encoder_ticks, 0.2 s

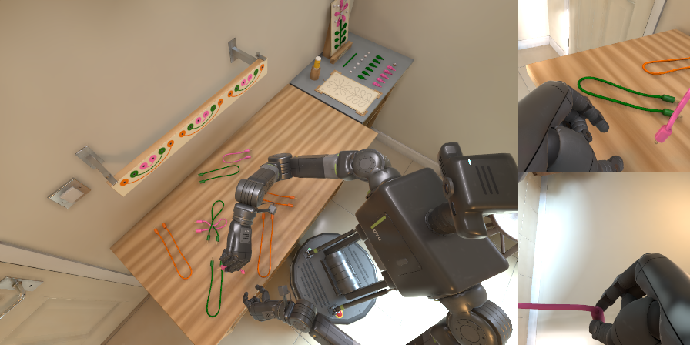R joints 49 36 -24 112 71 -66 -52, 525 -121 331, 71 18 -68, 0 97 26, 2, tips 14 35 124, 16 59 125, 7 45 63, -10 43 56, -21 42 51. L joints 30 20 -53 102 12 -52 87, 486 -47 67, 12 -69 -71, -98 -18 0, 17, tips 15 -24 124, 15 -69 125, 6 -43 74, -10 -40 66, -22 -39 59. Torso joints 333. Base. Camera 461 24 1100, -15 -45 -88, -94 35 -2
2601,2457,1780,3328,2855,1292,1452,2,14,35,124,16,59,125,7,45,63,-10,43,56,-21,42,51,2390,2276,1444,3204,2184,1461,3041,17,15,-24,124,15,-69,125,6,-43,74,-10,-40,66,-22,-39,59,333,0,0,2048

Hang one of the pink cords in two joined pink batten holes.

2601,2457,1779,3330,2853,1292,1454,0,15,44,121,17,50,123,7,45,63,-10,42,56,-21,42,51,2390,2277,1445,3204,2185,1461,3040,17,15,-24,124,15,-69,125,6,-43,75,-10,-40,67,-21,-40,59,333,0,0,2048
